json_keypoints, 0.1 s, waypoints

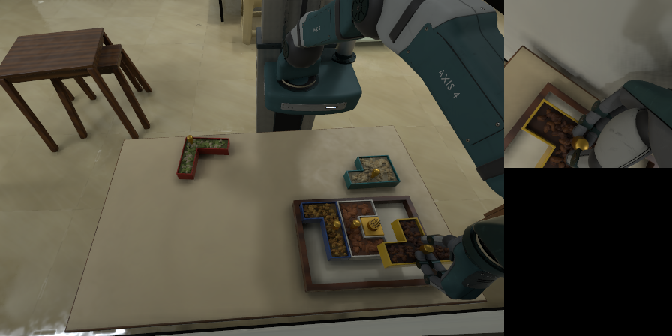R 628 168 899, -60 4 -80, 79 -6 -61, 14, tips 15 28 125, 24 57 125, 7 56 126. Base. Camera 744 -146 1346, -56 -1 -83, 0 100 -1
{"arm": {"points": [701.1, 162.3, 994.5, 615.2, 168.6, 909.3, 641.8, 166.5, 888.9], "thumb": [15.5, 27.6, 124.7], "index": [24.1, 56.8, 125.4], "middle": [6.7, 55.7, 125.7]}, "base": [0.0, 0.0, 0.000]}

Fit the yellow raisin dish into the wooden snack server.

{"arm": {"points": [708.9, 164.6, 970.5, 628.3, 172.3, 881.3, 644.7, 170.7, 868.8], "thumb": [16.0, 34.7, 122.8], "index": [23.6, 54.7, 124.9], "middle": [6.4, 51.7, 123.9]}}
